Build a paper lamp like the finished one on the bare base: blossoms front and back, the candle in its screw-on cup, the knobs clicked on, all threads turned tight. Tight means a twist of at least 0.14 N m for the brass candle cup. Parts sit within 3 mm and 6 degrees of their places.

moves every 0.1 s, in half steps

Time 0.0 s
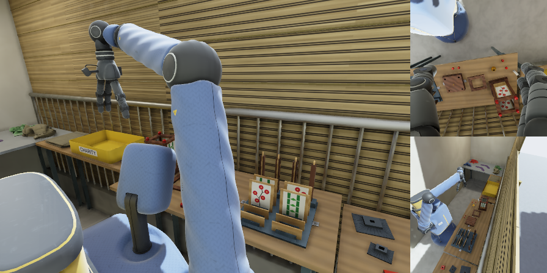C518 R414542457500600500430500571152t500408677i515590678m485590678e494506368

R499500498
R499498498
R499492498e500492500
R499482498e499480498
R499474498e499470498
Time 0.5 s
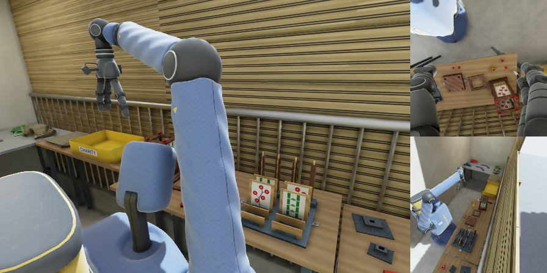C518 R414540457500600500430500571152t500408677i515590678m485590678e494505368

R499466498e500464500
R499458498e500460500
R499452498e502460503
R499448498e502462506
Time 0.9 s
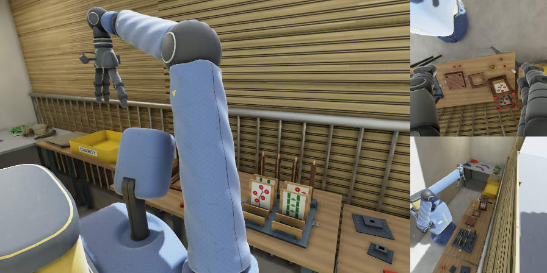C518 R414532457500600500430500571152t500408677i515590678m485590678e494496369

R499454498e502462503
R498460497e500460500
R499460498e499458498
R499458498e500458500
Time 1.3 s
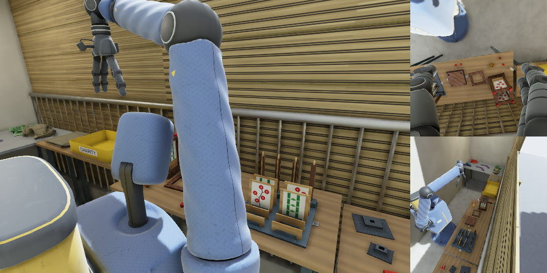C518 R414521457500600500430500571152t500408677i515590678m485590678e495488369

R499462498e500458500
R499462498e499458498
R499460498e499458498
R498456497e500458500
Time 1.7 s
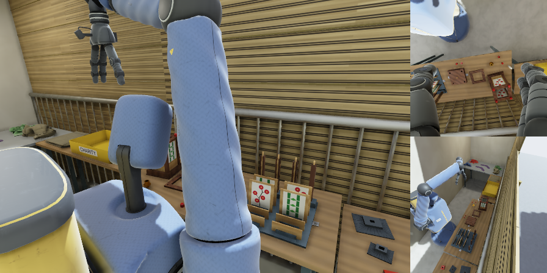C518 R414512457500600500430500571152t500408677i515590678m485590678e495479369

R498460497e500458500
R499460498e500458500
R499460498e500458500
R499458498e500460500
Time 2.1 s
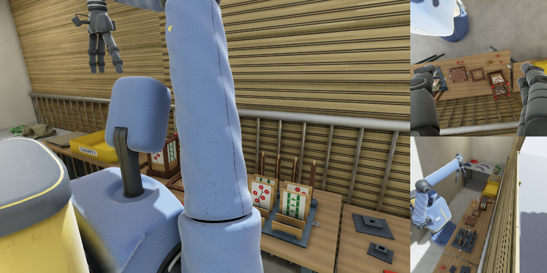C518 R414503457500600500430500571152t500408677i515590678m485590678e495470369

R499460498e500460500
R499458498e500460500
R499460498e500460500
R499460498e500460500
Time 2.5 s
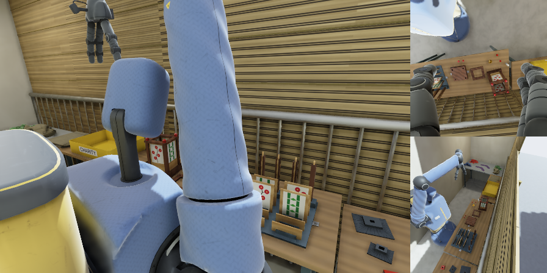C518 R414495457500600500430500571152t500408677i515590678m485590678e495461369

R499462498e500460500
R498460497e500458500
R498460497e499458498
R499460498e500458500
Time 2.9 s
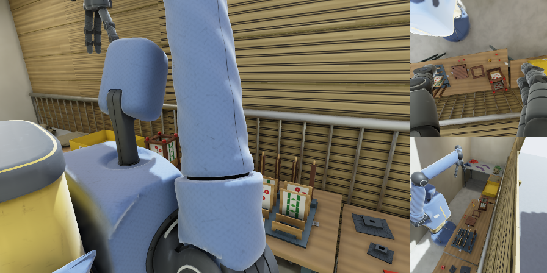C518 R414487457500600500430500571152t500408677i515590678m485590678e495452369

R499460498e500458500
R499458498e500458500
R499458498e499458498
R499464498e498458497
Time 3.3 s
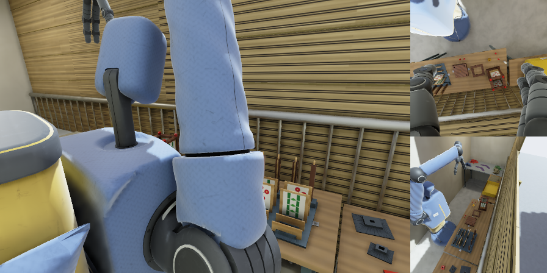C518 R414477457500600500430500571152t500408677i515590678m485590678e495443369

R498472497e495456493
R498482497e497468495
R499490498e499486498
hold
